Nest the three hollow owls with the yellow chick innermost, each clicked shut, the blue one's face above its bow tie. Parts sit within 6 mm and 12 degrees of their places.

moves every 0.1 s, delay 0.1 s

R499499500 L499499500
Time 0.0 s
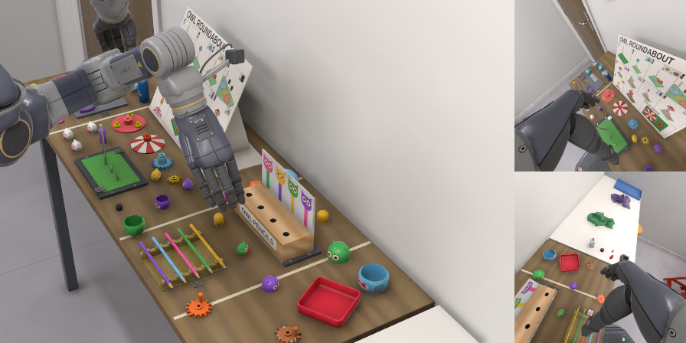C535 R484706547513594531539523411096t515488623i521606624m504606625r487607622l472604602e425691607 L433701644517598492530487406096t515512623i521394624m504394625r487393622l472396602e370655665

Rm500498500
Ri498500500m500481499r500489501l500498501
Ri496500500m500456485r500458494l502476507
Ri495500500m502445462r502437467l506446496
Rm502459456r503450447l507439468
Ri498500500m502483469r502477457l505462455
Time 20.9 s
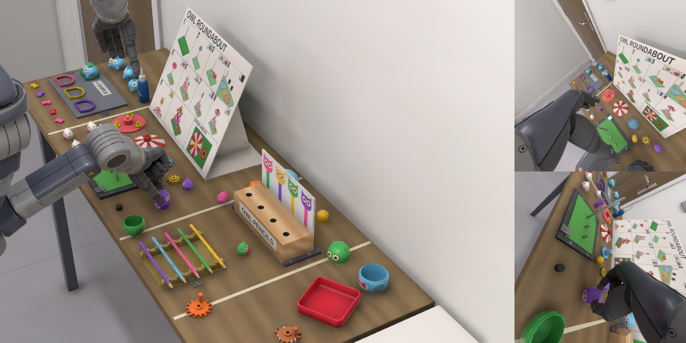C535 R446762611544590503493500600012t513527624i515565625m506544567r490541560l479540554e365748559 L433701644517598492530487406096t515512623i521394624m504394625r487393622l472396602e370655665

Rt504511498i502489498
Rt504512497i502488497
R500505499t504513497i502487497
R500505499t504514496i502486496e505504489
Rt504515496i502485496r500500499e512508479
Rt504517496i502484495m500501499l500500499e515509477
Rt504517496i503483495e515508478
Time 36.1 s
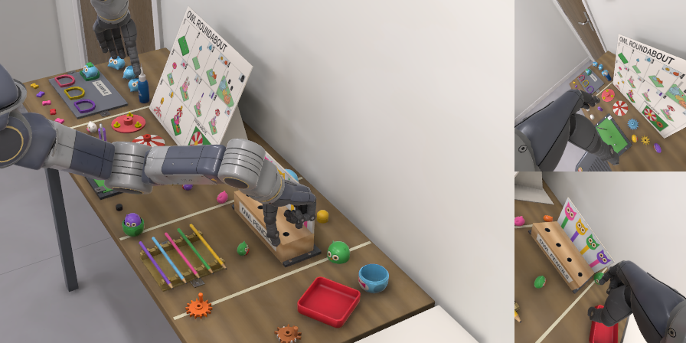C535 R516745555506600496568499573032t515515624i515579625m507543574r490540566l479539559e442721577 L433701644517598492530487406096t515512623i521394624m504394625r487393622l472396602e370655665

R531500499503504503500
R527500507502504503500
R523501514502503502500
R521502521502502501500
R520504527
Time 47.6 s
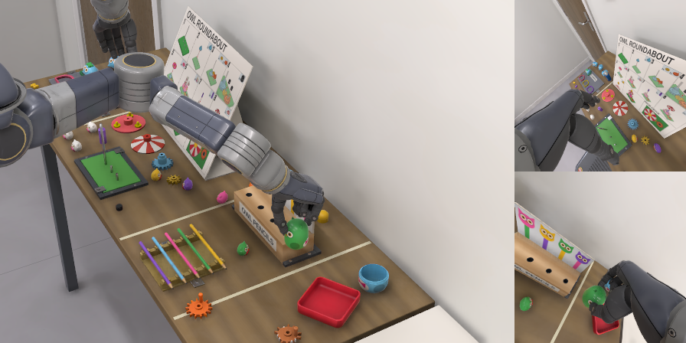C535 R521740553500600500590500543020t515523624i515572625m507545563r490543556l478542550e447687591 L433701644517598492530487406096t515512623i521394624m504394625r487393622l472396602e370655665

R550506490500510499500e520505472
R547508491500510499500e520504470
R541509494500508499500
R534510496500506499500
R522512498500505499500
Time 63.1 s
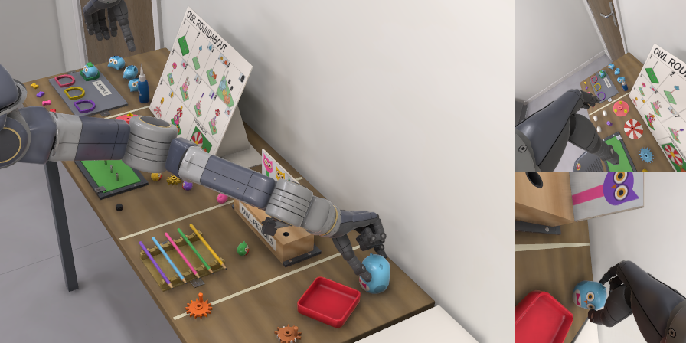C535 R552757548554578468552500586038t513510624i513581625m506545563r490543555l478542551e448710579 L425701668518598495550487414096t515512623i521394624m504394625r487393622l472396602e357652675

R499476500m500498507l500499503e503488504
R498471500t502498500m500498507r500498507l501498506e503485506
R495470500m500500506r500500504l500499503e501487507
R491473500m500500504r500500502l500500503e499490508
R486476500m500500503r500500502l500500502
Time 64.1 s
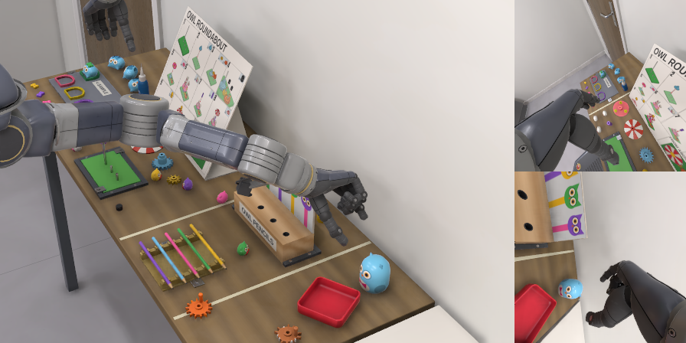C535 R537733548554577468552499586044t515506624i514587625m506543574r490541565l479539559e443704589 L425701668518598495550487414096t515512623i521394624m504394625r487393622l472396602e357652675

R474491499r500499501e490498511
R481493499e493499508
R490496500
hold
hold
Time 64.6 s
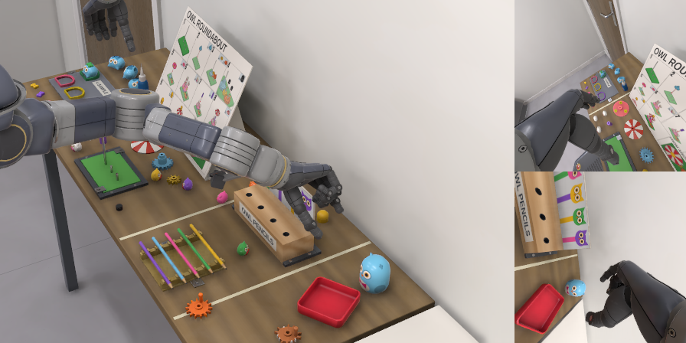C535 R529731547554578468552500586044t515506624i514587625m506543574r490540566l479539559e440703593 L425701668518598495550487414096t515512623i521394624m504394625r487393622l472396602e357652675

R499499499
hold
hold
hold
hold
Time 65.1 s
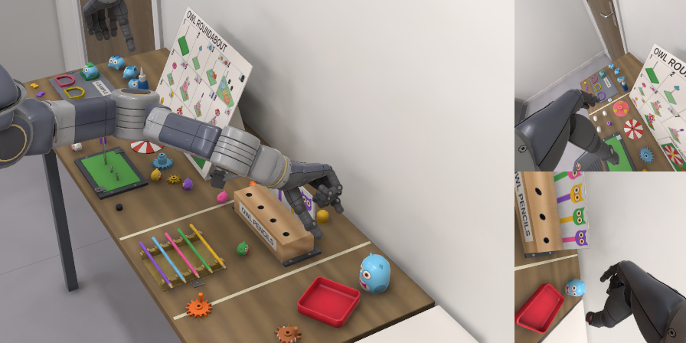C535 R529731547554578468552500586044t515506624i514587625m506543574r490540566l479539559e440703593 L425701668518598495550487414096t515512623i521394624m504394625r487393622l472396602e357652675

hold
hold
hold
hold
hold
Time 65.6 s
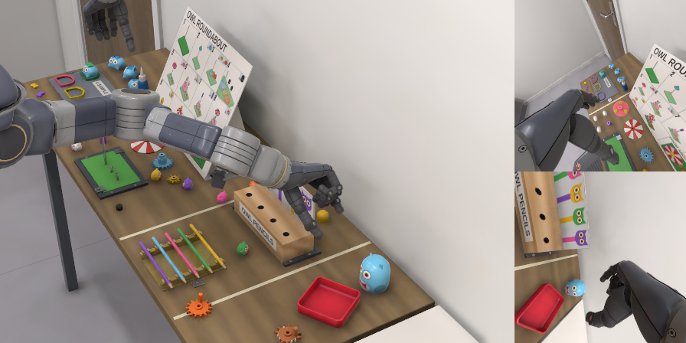C535 R529731547554578468552500586044t515506624i514587625m506543574r490540566l479539559e440703593 L425701668518598495550487414096t515512623i521394624m504394625r487393622l472396602e357652675

done
